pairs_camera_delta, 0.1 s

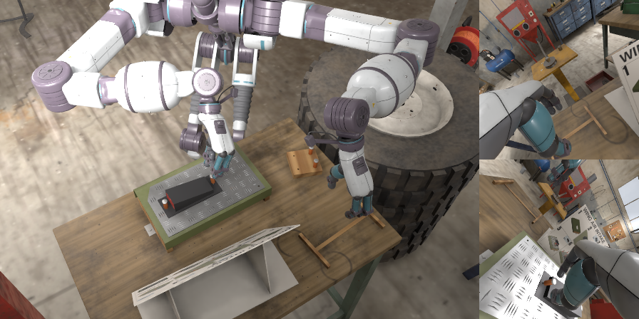R -82 24 1386, -31 73 60, 47 67 -57, 16, tips 22 33 153, 23 84 154, 9 54 93. L 273 101 1249, -9 49 87, -52 -77 37, 68, tips 22 -13 153, 33 -102 155, 9 -102 154. Base. Camera 1255, 0 -61 -79

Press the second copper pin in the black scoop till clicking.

R: position x=-5 y=-9 z=+6 rotation rx=+0.1 ry=+0.0 rz=+0.0 thumb thumb_x=+0 thumb_y=-1 thumb_z=+0 index index_x=+0 index_y=-1 index_z=+0 middle middle_x=+0 middle_y=+0 middle_z=+0 | L: position x=-1 y=+0 z=+0 grip=+1 thumb thumb_x=+0 thumb_y=+0 thumb_z=+0 index index_x=+0 index_y=+0 index_z=+0 middle middle_x=+0 middle_y=+0 middle_z=+0 | base forward=+0 left=+0 turn_left=+0.0
